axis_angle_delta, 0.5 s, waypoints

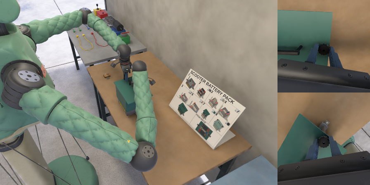R 636 -148 171, 0 0 -100, -60 -80 0, 30. L 636 62 172, 0 0 -100, 19 98 0, 30. Base. Camera 223 -990 1018, 33 68 -66, 90 -44 -1

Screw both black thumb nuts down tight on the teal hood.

right position: 0.0 0.0 0.1; rotation: 0.07 0.09 -0.99 0.6; gripper: 4.4
left position: -0.1 0.0 0.1; rotation: 0.05 0.09 -1.00 0.7; gripper: 4.6
base: 0.0 0.0 0.0
